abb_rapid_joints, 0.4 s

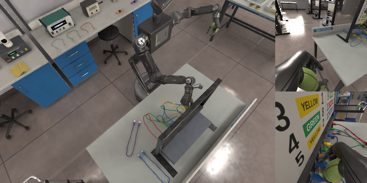R joints 53 12 -26 72 -18 -94 113, 687 -288 204, 63 -1 -78, -1 -100 1, 0, tips 13 39 123, 16 61 126, 7 45 63, -10 43 56, -22 41 51. L joints -27 65 54 103 114 -86 5, 332 422 284, -11 -63 -77, -99 17 1, 14, tips 15 -26 124, 15 -67 126, 7 -44 74, -10 -40 66, -21 -39 60. Torso joints 448. Base. Camera 796 -856 1322, -40 30 -87, 68 73 -6
T_ROB_R: MoveAbsJ [52.8,12.1,-26.3,71.7,-17.9,-94.0,113.0], vmax, fine, tool0;
T_ROB_R: g_MoveTo 0.0;
T_ROB_R: Set_thumb [13.4,38.7,123.0];
T_ROB_R: Set_index [15.9,60.9,126.4];
T_ROB_R: Set_middle [6.8,45.0,63.0];
T_ROB_R: Set_ring [-10.4,43.0,56.1];
T_ROB_R: Set_little [-22.1,41.3,51.3];
T_ROB_L: MoveAbsJ [-26.7,64.8,54.4,102.9,113.8,-86.2,5.2], vmax, fine, tool0;
T_ROB_L: g_MoveTo 14.3;
T_ROB_L: Set_thumb [15.4,-26.3,124.5];
T_ROB_L: Set_index [15.3,-67.3,125.6];
T_ROB_L: Set_middle [6.6,-43.8,74.4];
T_ROB_L: Set_ring [-9.9,-40.1,65.9];
T_ROB_L: Set_little [-21.0,-39.4,59.5];
Set_torso [448.2];
Set_base [0.0,0.0,0.0];

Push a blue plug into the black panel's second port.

T_ROB_R: MoveAbsJ [52.3,12.6,-26.1,72.5,-17.4,-93.8,112.7], vmax, fine, tool0;
T_ROB_R: Set_thumb [17.7,67.5,109.1];
T_ROB_R: Set_index [22.0,25.6,108.5];
T_ROB_R: Set_middle [6.8,45.1,63.5];
T_ROB_R: Set_ring [-10.2,42.9,55.8];
T_ROB_R: Set_little [-21.5,41.5,52.1];
T_ROB_L: MoveAbsJ [-26.7,64.8,54.5,103.1,113.8,-86.2,5.4], vmax, fine, tool0;
T_ROB_L: g_MoveTo 14.2;
T_ROB_L: Set_thumb [15.4,-26.4,124.5];
T_ROB_L: Set_index [15.1,-67.1,125.6];
T_ROB_L: Set_middle [6.6,-43.9,74.6];
T_ROB_L: Set_ring [-9.9,-40.0,65.5];
T_ROB_L: Set_little [-20.7,-39.4,59.6];
